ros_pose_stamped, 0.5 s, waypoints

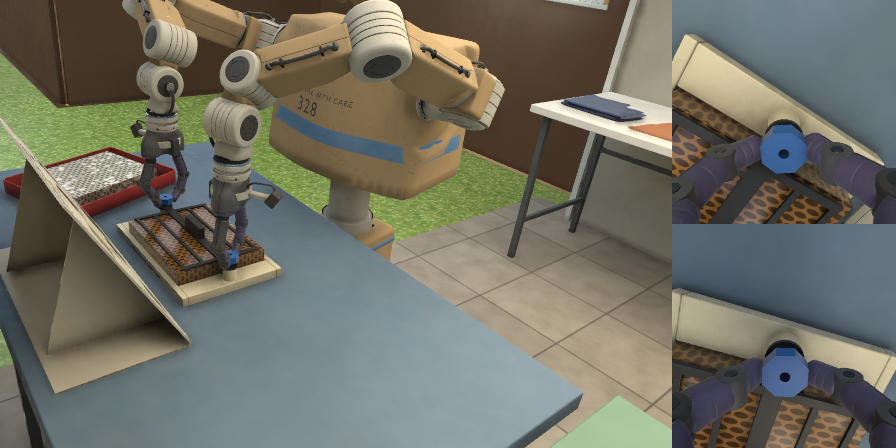R 404 -160 63, 0 0 -100, -100 -7 0, 22, tips 0 -19 145, 0 20 146. L 450 99 64, 0 -1 -100, 90 44 0, 22, tips 0 19 146, 0 -19 146. Base. Camera 999 759 570, -70 -56 -45, -66 75 9
right_pose: {position: {x: 0.4038, y: -0.1600, z: 0.0626}, orientation: {x: -0.733, y: 0.680, z: 0.001, w: 0.002}}
right_gripper: {position: 0.0218}
right_thumb: {thumb_x: 0.0000, thumb_y: -0.0188, thumb_z: 0.1453}
right_index: {index_x: 0.0000, index_y: 0.0195, index_z: 0.1456}
left_pose: {position: {x: 0.4504, y: 0.0991, z: 0.0638}, orientation: {x: 0.529, y: 0.849, z: -0.002, w: 0.003}}
left_gripper: {position: 0.0217}
left_thumb: {thumb_x: 0.0000, thumb_y: 0.0193, thumb_z: 0.1459}
left_index: {index_x: 0.0000, index_y: -0.0191, index_z: 0.1461}
base: {forward: 0.0000, left: 0.0000, turn_left: 0.000}

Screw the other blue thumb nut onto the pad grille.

right_pose: {position: {x: 0.4032, y: -0.1611, z: 0.0614}, orientation: {x: -0.247, y: 0.969, z: 0.000, w: 0.002}}
right_gripper: {position: 0.0068}
right_thumb: {thumb_x: 0.0000, thumb_y: -0.0042, thumb_z: 0.1397}
right_index: {index_x: 0.0000, index_y: -0.0031, index_z: 0.1363}
left_pose: {position: {x: 0.4500, y: 0.1001, z: 0.0634}, orientation: {x: 0.904, y: 0.427, z: 0.000, w: 0.000}}
left_gripper: {position: 0.0072}
left_thumb: {thumb_x: 0.0000, thumb_y: 0.0032, thumb_z: 0.1398}
left_index: {index_x: 0.0000, index_y: 0.0030, index_z: 0.1371}
base: {forward: 0.0000, left: -0.0001, turn_left: 0.000}
